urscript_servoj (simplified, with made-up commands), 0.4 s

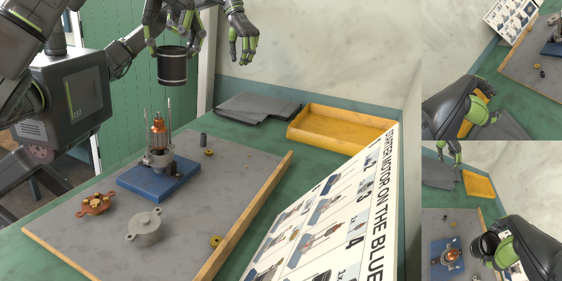R joints 118 39 -60 80 95 -104 17, 464 -197 324, 0 0 -100, 86 51 0, 50, tips 15 14 124, 24 79 125, 6 79 125, -10 43 56, -22 42 51. L joints -41 138 62 77 129 -69 -10, 529 210 239, 0 0 -100, -76 65 0, 33, tips 15 -23 125, 24 -70 125, 6 -71 125, -10 -40 66, -22 -39 59. Torso joints 255. Base. Camera 678 -728 427, -21 87 -46, 96 26 5
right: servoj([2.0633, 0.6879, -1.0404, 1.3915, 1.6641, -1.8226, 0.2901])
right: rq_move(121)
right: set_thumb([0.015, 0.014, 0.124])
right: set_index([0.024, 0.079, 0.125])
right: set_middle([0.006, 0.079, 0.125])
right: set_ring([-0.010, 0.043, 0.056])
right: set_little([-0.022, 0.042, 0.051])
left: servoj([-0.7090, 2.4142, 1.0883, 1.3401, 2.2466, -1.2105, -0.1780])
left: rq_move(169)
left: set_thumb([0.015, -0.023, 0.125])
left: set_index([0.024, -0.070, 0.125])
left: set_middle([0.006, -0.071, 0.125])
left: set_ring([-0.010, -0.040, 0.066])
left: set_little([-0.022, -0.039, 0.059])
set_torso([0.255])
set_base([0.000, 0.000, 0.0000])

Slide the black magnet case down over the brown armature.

right: servoj([1.9969, 0.8096, -1.0521, 1.7365, 1.7201, -1.7456, 0.5143])
right: rq_move(161)
right: set_thumb([0.016, 0.039, 0.119])
right: set_index([0.022, 0.067, 0.124])
right: set_middle([0.007, 0.067, 0.122])
right: set_ring([-0.011, 0.043, 0.056])
right: set_little([-0.021, 0.042, 0.051])
left: servoj([-0.7117, 2.4170, 1.0889, 1.3344, 2.2478, -1.2114, -0.1806])
left: set_middle([0.006, -0.071, 0.126])
left: set_ring([-0.010, -0.041, 0.065])
left: set_little([-0.021, -0.039, 0.059])
